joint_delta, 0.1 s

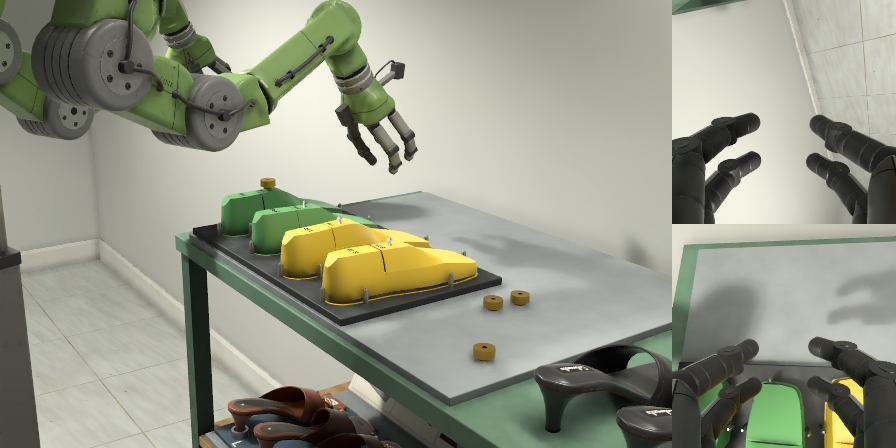R joints -5 -24 76 61 144 99 -102, 592 -179 156, 51 -5 -86, -22 -97 -7, 40, tips 18 -28 147, 18 28 147, -18 28 147, -18 -28 146. L joints 8 -2 42 91 138 122 96, 595 270 203, 53 7 -84, -71 58 -40, 39, tips 18 28 146, 18 -27 147, -18 -28 147, -18 28 146. Torso joints 791. Base. Camera -544 -1055 474, 72 63 -29, 66 -75 0

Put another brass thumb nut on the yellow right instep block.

R534578461441471480548501t500500500i500500500m500500500r500500500 L500500500499499500500501t500500500i500500500m500500500r500500500 B500500500
